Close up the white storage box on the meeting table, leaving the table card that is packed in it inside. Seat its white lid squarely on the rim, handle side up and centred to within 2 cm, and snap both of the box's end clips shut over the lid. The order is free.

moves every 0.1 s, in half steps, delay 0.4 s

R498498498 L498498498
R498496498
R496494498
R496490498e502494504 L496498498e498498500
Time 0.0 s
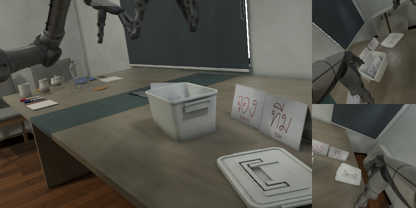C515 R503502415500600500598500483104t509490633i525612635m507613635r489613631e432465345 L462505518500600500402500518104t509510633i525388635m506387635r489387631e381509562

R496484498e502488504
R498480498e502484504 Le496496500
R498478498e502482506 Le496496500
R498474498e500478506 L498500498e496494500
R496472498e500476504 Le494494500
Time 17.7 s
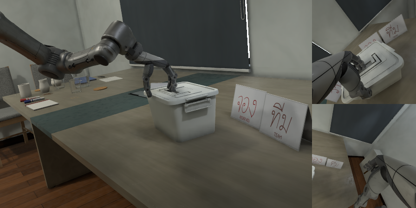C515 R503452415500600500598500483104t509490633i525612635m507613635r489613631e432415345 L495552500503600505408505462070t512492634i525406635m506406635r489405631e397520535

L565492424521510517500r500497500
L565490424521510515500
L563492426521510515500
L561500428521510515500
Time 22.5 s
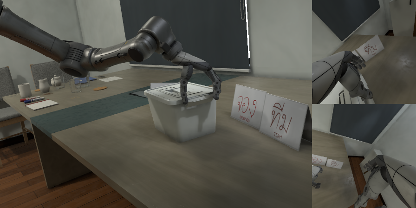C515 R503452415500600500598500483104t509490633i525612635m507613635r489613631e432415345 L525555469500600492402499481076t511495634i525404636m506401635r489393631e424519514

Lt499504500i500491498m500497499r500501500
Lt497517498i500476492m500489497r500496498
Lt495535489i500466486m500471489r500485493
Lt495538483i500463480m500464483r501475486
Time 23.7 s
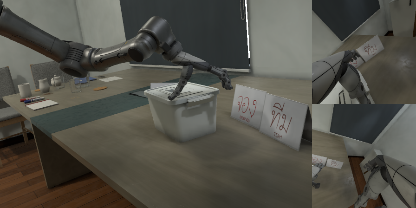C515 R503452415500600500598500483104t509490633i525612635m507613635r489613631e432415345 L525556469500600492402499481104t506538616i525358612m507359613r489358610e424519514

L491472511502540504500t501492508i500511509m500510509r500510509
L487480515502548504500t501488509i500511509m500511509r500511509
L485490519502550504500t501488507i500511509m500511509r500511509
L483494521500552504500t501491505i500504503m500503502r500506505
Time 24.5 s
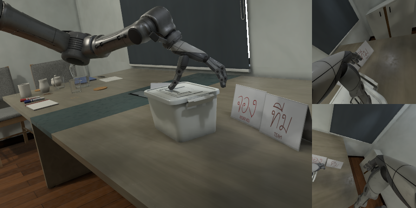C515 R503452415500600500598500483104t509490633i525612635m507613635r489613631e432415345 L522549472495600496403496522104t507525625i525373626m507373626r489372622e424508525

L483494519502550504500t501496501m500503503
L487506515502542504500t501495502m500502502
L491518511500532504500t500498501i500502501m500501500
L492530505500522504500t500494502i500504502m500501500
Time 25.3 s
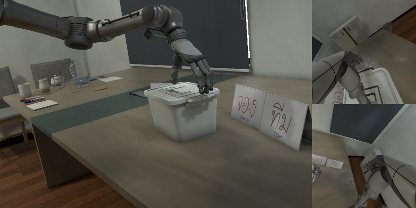C515 R503452415500600500598500483104t509490633i525612635m507613635r489613631e432415345 L517550481490599505442490581104t507521627i525379630m506378630r489378626e427496530

hold
hold
L498498498
Lt500499501i500503501m500502501r500502501
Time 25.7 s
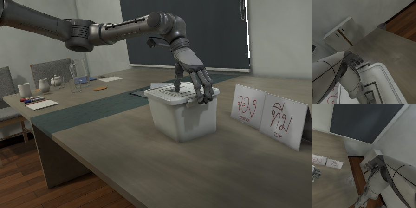C515 R503452415500600500598500483104t509490633i525612635m507613635r489613631e432415345 L516557481489599506448489585104t508520628i525380630m506379630r489378626e428499528

L498496498t500495503i500506503m500505503r500505503
L496494500498502498500t501492505i500509505m500508505r500508505
L496492502t501490505i500510504m500510504r500510504
L496492502496500498500t502489503i500512502m500511502r500511502
Lt501491502i500510501m500511501r500501500
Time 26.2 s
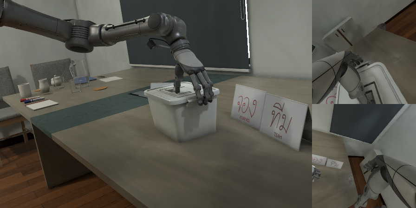C515 R503452415500600500598500483104t509490633i525612635m507613635r489613631e432415345 L516557481489599506448489585104t508518628i525380631m506380631r489379627e428499528

L496494500496500498500t500501500i500501500m500511500r500497500
L498492500t499504499i500498500m500505500
L498492500498500496500t499498500i500504501m500498500r500501500
L496494500t500489502i500508501m500497500r500502500
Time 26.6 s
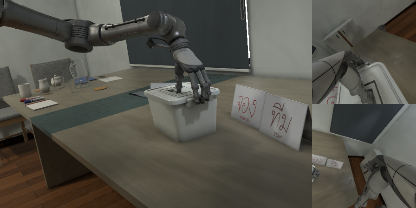C515 R503452415500600500598500483104t509490633i525612635m507613635r489613631e432415345 L516556482491599504449492585100t509509633i525393635m506392635r489390631e427499529

Lt500486503i499511501m500501500r500502501
Lt499489502m500506500r500503501
Lt499487503i499512500m500510499r500502500
Lt499486503m500508500r500501500
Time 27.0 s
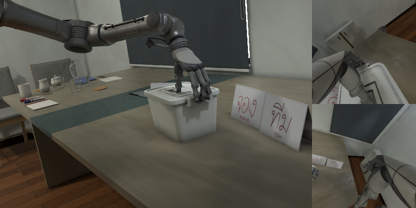C515 R503452415500600500598500483104t509490633i525612635m507613635r489613631e432415345 L516555482493600502449495586098t509510633i525396636m506396636r489388631e426499529

Lt499485504i500510501m500506500r500501500
Lt500483503i500507501m500504500
Lt499483503
Lt499484503i499508501
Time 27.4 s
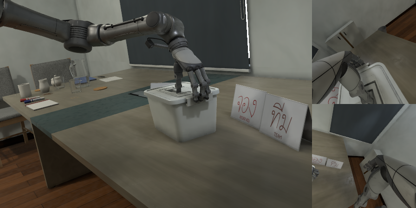C515 R503452415500600500598500483104t509490633i525612635m507613635r489613631e432415345 L516555482493600502449495586095t509509633i525398636m506397635r489390632e426499530

Lt499491502i499505500m500503500
Lt500499500i500501500m500501500
Lt500501500i501500500m500499500r500499500
Li500499500
Lt500501500m500499500r500498500
Li500499500m500499500r500498500
Lt500503498i500496500m500496500r500496499
Lm500496500r500497499
Lt500502499r500499500
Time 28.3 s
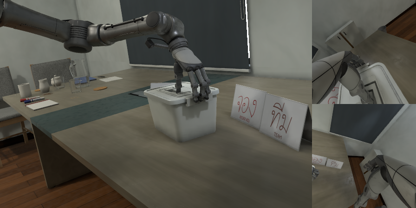C515 R503452415500600500598500483104t509490633i525612635m507613635r489613631e432415345 L516555482492600502449494586098t509511633i525397635m507396635r489390632e426499530

Lt500499501i500496500m500496500
Lt500497502r500501500
Lt500496502r500501500
hold
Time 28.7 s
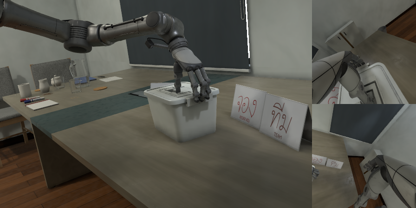C515 R503452415500600500598500483104t509490633i525612635m507613635r489613631e432415345 L516555482493600502449495586104t508513631i525393635m507393635r489387631e426499530

Lt500498501
hold
Lt500498501
hold
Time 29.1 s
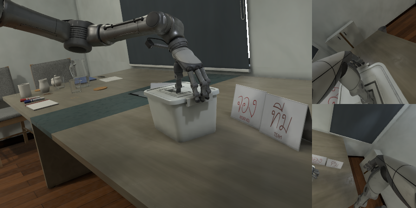C515 R503452415500600500598500483104t509490633i525612635m507613635r489613631e432415345 L516555482493600502449495586104t509511633i525389635m507389635r489388631e426499530

hold
L498496496t500498501
hold
Lt500498501
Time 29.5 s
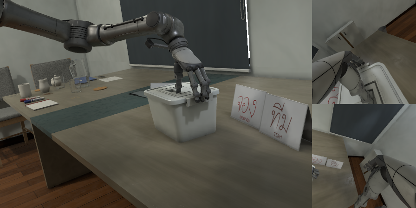C515 R503452415500600500598500483104t509490633i525612635m507613635r489613631e432415345 L516555482493600502449495586104t509510633i525389635m507389635r489388632e426499530

hold
hold
L498500500498498500500
L498504500
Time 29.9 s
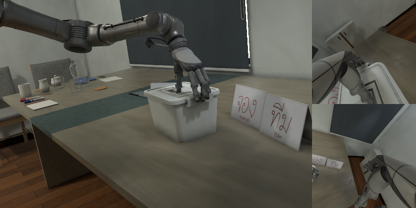C515 R503452415500600500598500483104t509490633i525612635m507613635r489613631e432415345 L516555482493600502449495586103t509509633i525389635m507389635r489388632e426499530

L498508500
L498508498500500498500
L496506498
L496506498
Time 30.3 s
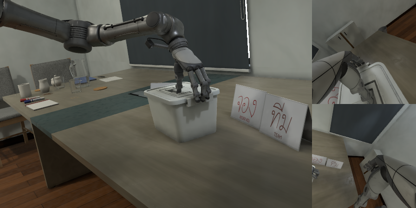C515 R503452415500600500598500483104t509490633i525612635m507613635r489613631e432415345 L516555482492600501448495585103t509509633i525389635m507389635r489388632e426499530

Lt500497501
hold
Lt500499500i499502500m500501500
L496504500496500498500i499506500m500504500r500504500
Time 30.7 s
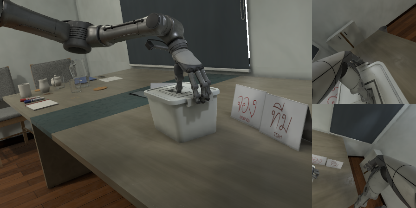C515 R503452415500600500598500483104t509490633i525612635m507613635r489613631e432415345 L516556482493600501448495585104t509510633i525389635m507389635r489388632e426500529

L496502500494500496500t500499500i500509500m500507500r500507500
L494500502492500497500t500500501i500510500m500510500r500510500
L494500502492500497500i500499500m500511500r500499500
L494500502492500497500t501491503i500502501m500499500r500501500
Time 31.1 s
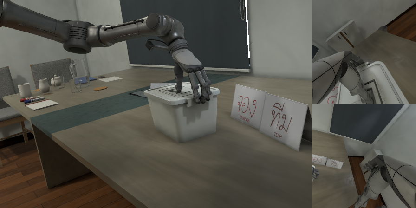C515 R503452415500600500598500483104t509490633i525612635m507613635r489613631e432415345 L516556482493600502448495585104t509510633i525391635m507390635r489388632e426500529

L494500502494500496500t501476504i500508501m500501500r500502500
Lt502460504i499520501m500506500
Lt503445500i498528499m500515499r500508501
Lt502447499m500516499r500509501
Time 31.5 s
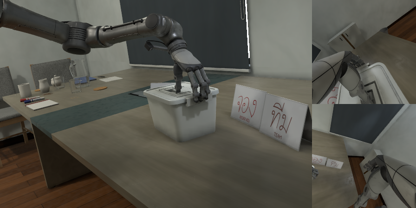C515 R503452415500600500598500483104t509490633i525612635m507613635r489613631e432415345 L516556482495600498448499585100t508514632i525397635m507399636r489393632e424500530

L496504498494500496500t503447497i498526499m500512499r500507501
Lt503447497i498526499
Lt503447497
Lt503448497
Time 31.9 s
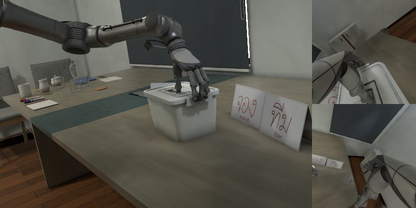C515 R503452415500600500598500483104t509490633i525612635m507613635r489613631e432415345 L516555483495600498448499585091t509507634i525401636m507399636r489395631e424500531

Lt503448497
Lt503448497m499511499
Lt503448497
Lt503448497
Lt503448497
Lt501463501i499519500m500508499r500504500
L496502498498500500500t500489502i500505501m500502500r500501500
L496500500502500502500t500501500i500499500m500499500r500499500
hold
Lt500501500m500499500r500499500
Li500499500m500499500r500499500
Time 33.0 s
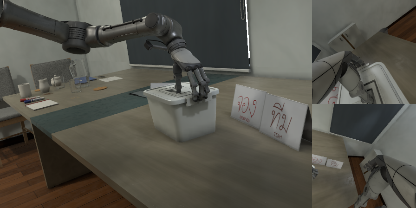C515 R503452415500600500598500483104t509490633i525612635m507613635r489613631e432415345 L516556483495600499448498585090t509507634i525401636m506399636r489395631e424500531

Lt500503499i500497500m500497500r500496500
Lt499507497i500492500m500491500r500493500
Lt499509495i500488498m500489499r500493499
Lt499509495r500495499
